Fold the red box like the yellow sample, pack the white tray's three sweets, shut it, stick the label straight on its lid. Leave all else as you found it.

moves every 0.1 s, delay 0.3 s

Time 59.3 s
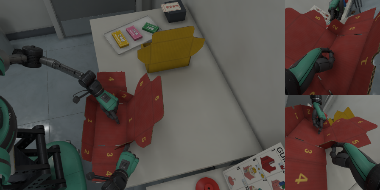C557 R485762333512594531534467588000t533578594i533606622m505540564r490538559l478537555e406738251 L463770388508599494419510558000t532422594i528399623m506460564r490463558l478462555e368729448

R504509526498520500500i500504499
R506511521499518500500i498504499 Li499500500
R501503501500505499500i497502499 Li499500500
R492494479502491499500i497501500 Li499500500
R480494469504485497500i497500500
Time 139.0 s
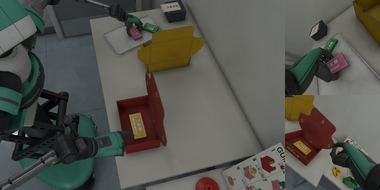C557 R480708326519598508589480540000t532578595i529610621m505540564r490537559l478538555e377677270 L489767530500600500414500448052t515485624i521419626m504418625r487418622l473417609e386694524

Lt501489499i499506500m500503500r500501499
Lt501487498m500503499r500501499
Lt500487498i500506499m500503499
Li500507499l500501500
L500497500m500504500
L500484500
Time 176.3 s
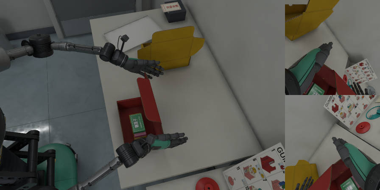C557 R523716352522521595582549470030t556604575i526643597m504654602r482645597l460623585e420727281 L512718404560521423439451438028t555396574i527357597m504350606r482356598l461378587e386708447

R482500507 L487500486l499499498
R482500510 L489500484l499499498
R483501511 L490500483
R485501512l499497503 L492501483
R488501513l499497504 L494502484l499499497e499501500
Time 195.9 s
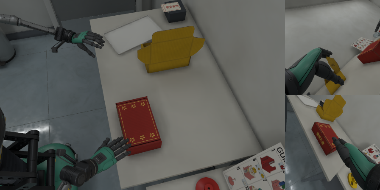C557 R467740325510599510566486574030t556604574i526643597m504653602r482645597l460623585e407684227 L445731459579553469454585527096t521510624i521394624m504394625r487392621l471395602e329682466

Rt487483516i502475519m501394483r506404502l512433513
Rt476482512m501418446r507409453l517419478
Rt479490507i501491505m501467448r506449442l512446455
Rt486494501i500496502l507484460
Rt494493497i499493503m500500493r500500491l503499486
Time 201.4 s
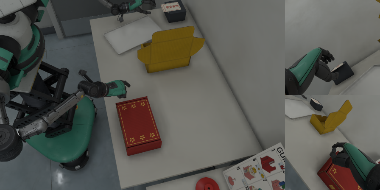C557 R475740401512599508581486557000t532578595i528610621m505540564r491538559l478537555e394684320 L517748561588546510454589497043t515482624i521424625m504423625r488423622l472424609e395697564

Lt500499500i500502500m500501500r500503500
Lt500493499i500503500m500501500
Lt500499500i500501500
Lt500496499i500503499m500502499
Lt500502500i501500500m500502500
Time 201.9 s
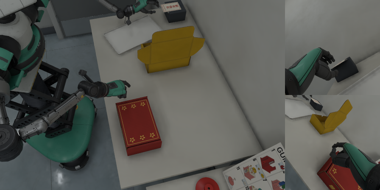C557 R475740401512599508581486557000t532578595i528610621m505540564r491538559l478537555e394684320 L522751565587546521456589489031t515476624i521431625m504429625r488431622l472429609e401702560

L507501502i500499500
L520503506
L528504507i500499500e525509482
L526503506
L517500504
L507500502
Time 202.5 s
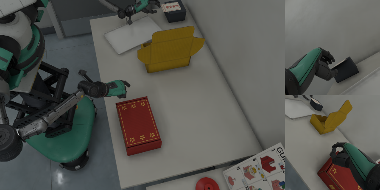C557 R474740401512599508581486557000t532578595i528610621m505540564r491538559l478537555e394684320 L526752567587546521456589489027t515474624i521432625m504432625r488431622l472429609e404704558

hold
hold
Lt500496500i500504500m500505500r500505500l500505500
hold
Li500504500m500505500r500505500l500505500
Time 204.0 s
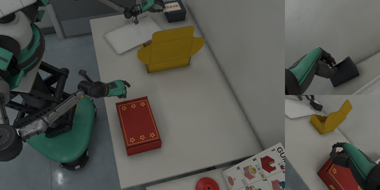C557 R475740401512599508581486557000t532578595i528610621m505540564r491538559l478537555e394684320 L534753568587545521456589489006t515466624i521444625m504445626r488445622l472444609e411707552

Lt500496500
Lt500497499i500505499m500501500r500501499l500503500
Lt501491497i499509498m500503499r500502499
L499492500t502486494i499512496m500505498r500503499l500503500
L499478500t502484494
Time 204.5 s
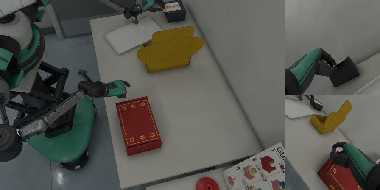C557 R474740401512599508581486557000t532578595i528610621m505540564r491538559l478537555e394684320 L534752568587545521456589489001t515462625i521446626m504445625r488448622l473447609e411707552

L498466499t502484494i499512495m501504498
L497460499i498512495
L497459500t502487495m500505498r500501500
L498461500m500505498
L499471500
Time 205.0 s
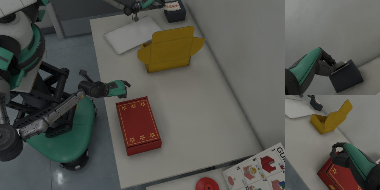C557 R475740401512599508581486557000t532578595i528610621m505540564r491538559l478537555e394684320 L533745568586546521456589489000t515459623i522449626m504447625r487450621l473451609e408703556

L499485500
Lr500501499
hold
L500500500
B500498501
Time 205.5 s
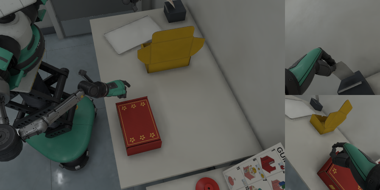C557 R475740401512599508581486557000t532578595i528610621m505540564r491538559l478537555e394684320 L532729568586546521456589489000t515459623i521449626m504447625r487451621l473451609e402696561

B499492502
B497485505
B496476508
B495469511
B495461513
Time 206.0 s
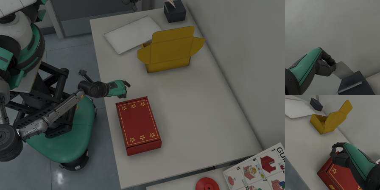C557 R475740400512599508581486557000t532578595i528610621m505540564r491538559l478537555e394684319 L532729568586546521456589489000t515459623i521449626m504447625r487452620l473451609e402696560

B494455515
B493450517
B492446519
B492442520
B492439520
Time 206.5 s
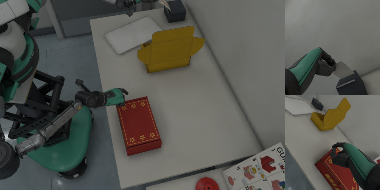C557 R473740388511599508579486560000t532578595i528610621m505540564r491538559l478537555e395684303 L523729558586546524456589487000t515459623i521449626m504447625r487452620l473451609e393696545

B491438521
B491438521
B492439521
B492441520
B492444519
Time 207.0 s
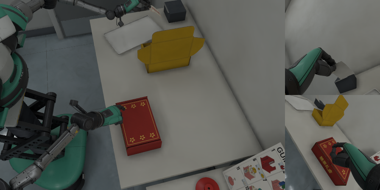C557 R471740366511599509574486566000t532578595i528610621m505540564r491538559l478537555e400684276 L509729539584546531457589484000t515459623i521449626m504447625r487452620l473451609e380696517

B493449518
B494454516
B494459514
B495466511
B496474509
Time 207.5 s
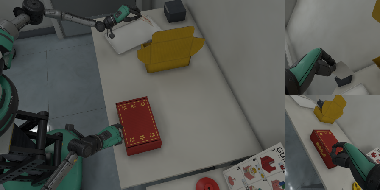C557 R471740344510599510569486571000t532578595i528610621m505540564r491538559l478537555e407684250 L496729519581545537459589481000t515459623i521449626m504447625r487452620l473451609e370696488

B497482506
B498489504
hold
hold
hold
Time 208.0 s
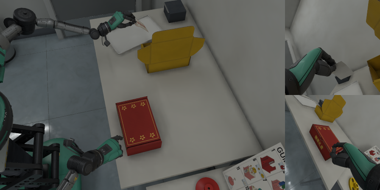C557 R471740332510599511566486573000t532578595i528610621m505540564r491538559l478537555e411684235 L490729508580545540459589480000t515459623i521449626m504447625r487452620l473451609e365696473

hold
hold
R513499499500493500500 L484493484500501500500
R527497500500486500500 L469487469
R533495500501482500500 L462484462500502500500
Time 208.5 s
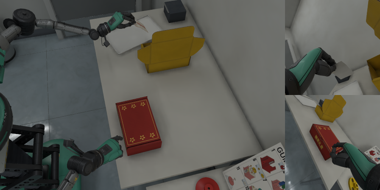C557 R471740332510599510566486574000t532578595i528610621m505540564r491538559l478537555e411684235 L489729509579546540459589479000t515459623i521449626m504447625r487452620l473451609e364696472

R533495500502482500500 L462484461500503500500
R534496501502482499500 L462484462
R534496502501482499500 L464485462500502500500
R534496503501482499500 L468486460500503500500
R534496503501483499500 L472488458500503500500t503488496m500506497
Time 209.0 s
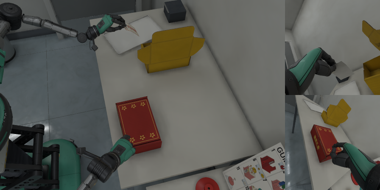C557 R484739332507599513548485587000t532578595i528610621m505540564r491538559l478537555e417684240 L475723494580545538459589480000t515459623i521449626m504447625r487452620l473451609e348689475

R534496503501483499500 L479491456500503500500
R532496504501484499500 L487493454
R520497503500489500500 L495496451500502500500
R508499500500496500500 L502499448500503500500
L506501446500503500500
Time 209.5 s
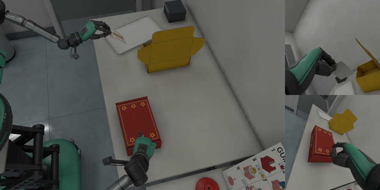C557 R502737334503599517518483597000t532578595i528610621m505540564r491538559l478537555e429690256 L459716473582545535458589482000t515459623i521449626m504448625r487452620l473451609e335682474

L509501446500503500500
L511502447
R500500500 L513503448500503500500e540522497
Re500496499 L514504448500503500500e545521493
L516504449500503500500
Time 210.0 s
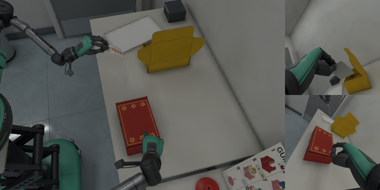C557 R507736334501598518509482598000t532578595i528610621m505540564r491538559l478537555e433691264 L460716446583545532458589484000t515459624i521449626m504448625r487452620l473451609e344688475

L518506450
L521507451500502500500
L523507451500502500500
L525508452500502500500e545519471
L526509453500502500500e543516468
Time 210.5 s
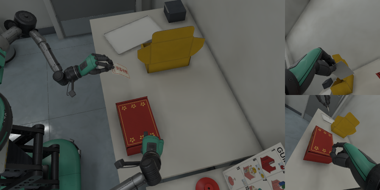C557 R507736334501598518509482598000t532578595i528610621m505540564r491538559l478537555e434689264 L468718419584545529457589485000t515459624i521449626m504448625r487452620l473451609e367700470

L526508453500502500500e539515466
L526509453500502500500e535515463
L526508454500502500500e532512461
L526508454500503500500e528510460
L525508456e524508461
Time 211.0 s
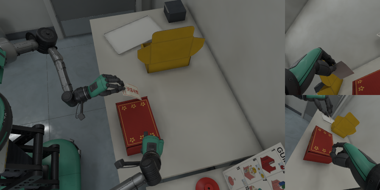C557 R507736334501598518509482598000t532578595i528610621m505540564r491538559l478537555e434690264 L481723393585545526457589487000t515459624i521449626m504448625r487452620l473451609e390711454

L515505472
L505501490
hold
hold
hold
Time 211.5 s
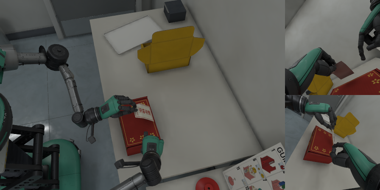C557 R507736334501598518509482598000t532578595i528610621m505540564r491538559l478537555e433689264 L493727371586545524456589488000t515459624i521449626m504448625r487452620l473451609e404716434

R500500500
L500500500
L500500501
hold
hold
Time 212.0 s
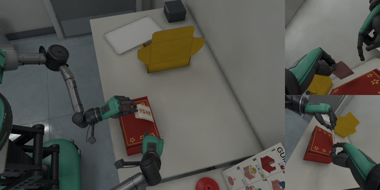C557 R507736334501598518509482598000t532578595i528610621m505540564r491538559l478537555e433689264 L493726371586545523456589488000t515459624i521449626m504448625r487452620l473451609e404716434

hold
R494508519 L498513498500501500500
R490515535 L497526496
R491512529 L495530496
L494525498
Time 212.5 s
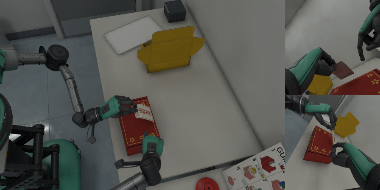C557 R507737335501598518509482598000t532578595i528610621m505540564r491538559l478537555e434689264 L493727371586545523456589488000t515459624i521449626m504448625r487452620l473451609e404716434

R499500500500501499500 L492521498e497507497
L491519497e498506497
R500499500500500500500 L492519498e498507497
L493519498e497507496
L495511499
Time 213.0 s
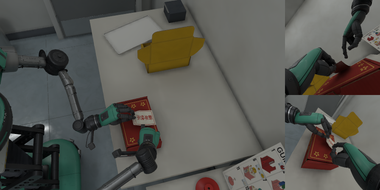C557 R504741344502598517509482598000t532578595i528610621m505540564r491538559l478537555e434692267 L490740369586545523456589489000t515459624i521449626m504448625r487452620l473451609e401721432

hold
hold
L500500500
R498501502
R492505510 L497498499
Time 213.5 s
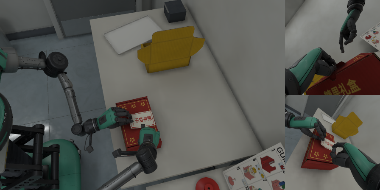C557 R504741344502598518509482598000t532578595i528610621m505540564r491538559l478537555e434692267 L487746369586545523456589489000t515459624i521449626m504448625r487451621l473451609e400723431

R487508517 L494497498
R489506514 L492499498
L493501498t502487495i499511496m501504498r501502499
L495502499r501500500
hold
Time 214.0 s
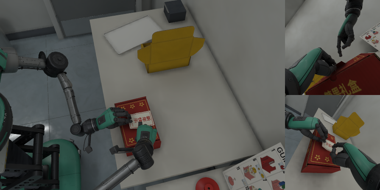C557 R501743349502598517509482598000t532578595i528610621m505540564r491538559l478537555e434692267 L486746368586545523456589489000t515460624i521449626m504448625r487451621l473451609e400724431

hold
L500499500
hold
hold
R506493483500499500500e499494495 L501497500
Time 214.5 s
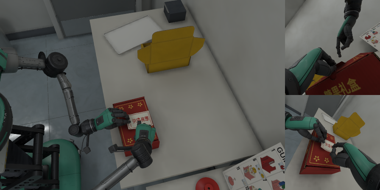C557 R500743349502598518509482598000t532578595i528610621m505540564r491538559l478537555e434693267 L484747368586545523456589489000t515460624i521449626m505448625r488451621l473451609e400724431

R512487469500498500500 L502494500
R510488474 L504488501
L506483502
R500500499 L507479502
L507478503e505490504
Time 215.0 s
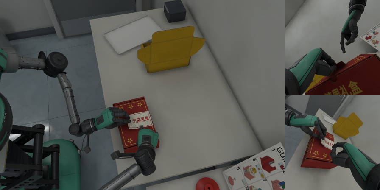C557 R503740341501598518508482598000t532578595i528610621m505540564r491538559l478537555e434691264 L485744368586545523456589489000t515459624i521449626m505448625r488451621l473451609e400723432

L505476502e505488504
L502475500e504490504
L500483500
hold
hold
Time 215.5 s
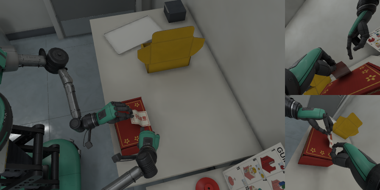C557 R504740341501598518508482598000t532578595i528610621m505540564r491538559l478537555e434691264 L489734369586545523456589489000t515459624i521450626m505448625r488451621l473451609e402720433

hold
R485502503 L491505497
R472504507500499500500 L483511495
R476504505 L481516495
L485519496
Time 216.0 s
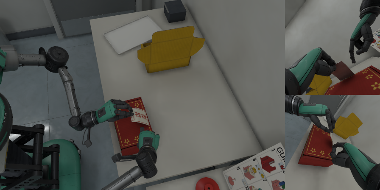C557 R503740341501598518508482598000t532578595i528610621m505540564r491538559l478537555e434691264 L488731369586545523456589489000t515459624i521450626m505448625r488451621l473451609e402718434

L488521497
L490522497e497507496
L491520497e498506496
L493517498e498506496
L496510499
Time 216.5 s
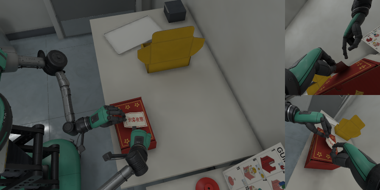C557 R496741342501598517507482598000t532578595i528610621m505540564r491538559l478537555e431691259 L480741367586545523456589489000t515459624i521450626m505448625r488451621l473451609e399723433

hold
hold
R496506519
R492512535e508501517
R491517533
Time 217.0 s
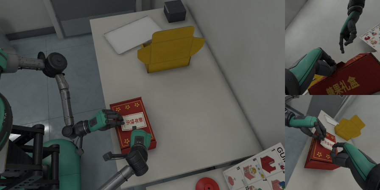C557 R496741342501598518507482598000t532578595i528610621m505540564r491538559l478537555e431691259 L478746366586545523456589489000t515460624i521450626m505448625r488450621l473451609e398725432

R493517519 L499500500
R495519507
R497518500
R498517496 Li500510496m500503499r500502499
R499516495
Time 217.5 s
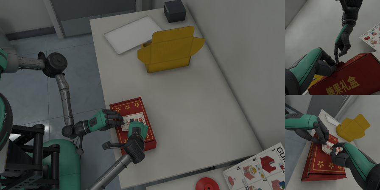C557 R492748355501598517507483598000t532578595i528610621m505540564r491538559l478537555e434693265 L478747366586545523456589489000t515460624i521450626m505448624r488450621l473451609e398725432

R499519495
R499520495 Li498508497
R499519496i499491504
hold
Ri498486507
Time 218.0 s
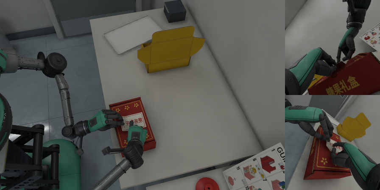C557 R492754353501598521507479598000t532578595i530618618m505540564r491538559l478537555e432697264 L478747366586545523456589489000t516460624i522450626m504448625r488450621l473451609e398725432

Ri497484507
Ri497483508 Li499509496r500503498
Ri497481508
Ri497480508 Lt501490497i499507498m500502499r501502499
Ri497479509 L501498500t500497499i500502499m500501499r501501500
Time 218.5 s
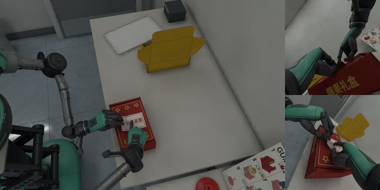C557 R492755352501597523507477597000t532578595i531621616m505540564r491538559l478537555e432699263 L477747366586545523456589489000t515460624i521450626m504448625r488450621l473451609e398725432

Ri496477509 L501497500t500501500i500499500m500499500r500499500l500499500
Ri496474509 L502496500t500502500i500498500m500498500r500498500l500498500
Ri496476509 Lt500502499i500497500m500497500r500497500l500497500
Ri497475508 L501498500t500502499i500497500m500497500r500497500l500497500
Ri497474508 L499499500t500504499i500493500m500494500r500492500l500494500
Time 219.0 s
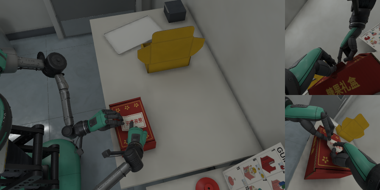C557 R492755353501597524507476597000t532578595i530619617m505540564r491538559l478537555e432699264 L478746366586545523456589489000t515462624i521449625m504448625r488449621l473450609e398725432

R499515498i497475508 L498499500t500506500i500491500m500493500r500491501l500491500
Ri496474507 L497499499l500493500
Ri496473507 L497499499t500502500l500493500
Ri496472507 Li500499500l500495500
L497500499t499499499
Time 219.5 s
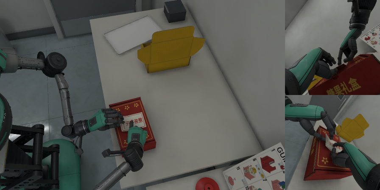C557 R492755353501597524507476597000t532578595i530617618m505540564r491538559l478537555e432699264 L477745366586545523456589489016t515471625i521440625m504440625r488440622l473442609e398725432

Ri497472507 L497500498t499498499
L497500498
Ri496471508 L497499498t499497499
Ri496470508 L496499498t499497499
Ri496470508 Lt500497500
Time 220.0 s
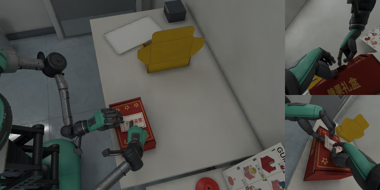C557 R492754354501597524507476597000t532578595i529615619m505540564r491538559l478537555e432699264 L477745366586545523457589489020t515473625i521438625m504438625r488438622l473436609e398725432

Ri497468508 L500501500t501497501
Ri497467508
Ri497467507 L500501500
Ri497466507 L500501499
L500501499
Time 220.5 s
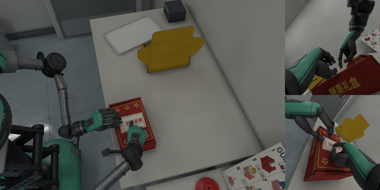C557 R492754354501597524507476597000t532578595i529614620m505540564r491538559l478537555e432699264 L475745365586545523456589489016t515469624i521438625m504438625r488438622l473436609e398726432

Ri496466507 L500501499
hold
Ri496465506
hold
hold
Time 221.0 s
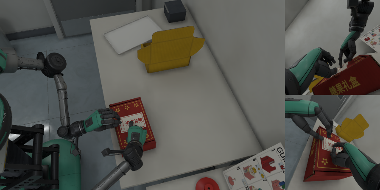C557 R492754354501597524507476597000t532578595i529613620m505540564r491538559l478537555e432699264 L474745365586545523456589489015t515468625i521438625m504438625r488438622l473436609e398726432

hold
hold
Ri497466506 L504501500
hold
L503501499
hold
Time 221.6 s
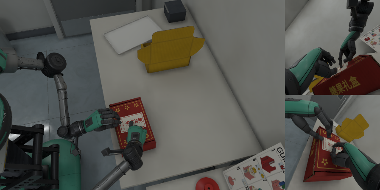C557 R492754354501597524507476597000t532578595i529612620m505540564r491538559l478537555e432699264 L474745365586545523456589489015t515468625i521438625m504438625r488438622l473436609e398726432

hold
R499497498 L499491517t500502500i500498500m500498501r500498500l500498500
R502480502e506480504 L497480535t500503500m500497501r500497500e490483534
R516482508i497473503e511483519 L496473544t500505499i500496500m500495500r500495500l500496500e486476541
R529493511i498491500 L494473543t500502500i500498500m500498500r500498500l500498500e482476539
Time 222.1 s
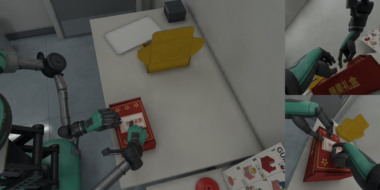C557 R492754354501597524507476597000t532578595i529611621m505540564r491538559l478537555e432699264 L474745365586545522456589489015t515468625i521438625m504438625r488438622l473435609e398726432

R521509506i501515499 L494474543t500505500i500495500m500495500r500495500l500495500e478477537
R507516499i502521498 L494474543t500502500i500497500m500497500r500498500l500497500e476476536
R494502496i502519497 L494474542t500505500i500495500m500495500r500495500l500494500e473476534
R484487497i501512497 L494475542t500502500i500498500m500498500r500498500l500498500e470475531
R471481495i502510496 L495474543t500506500i500495500m500495500r500494500l500495500
